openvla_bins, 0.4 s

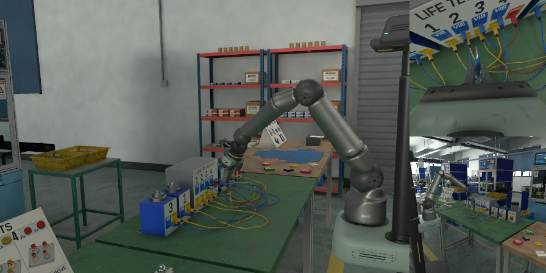R 94 192 1652, -30 86 41, 64 -14 76, 12. Base. Camera 587, -3 -99 -15

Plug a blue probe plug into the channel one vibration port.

80 157 106 126 81 122 1 128 128 128
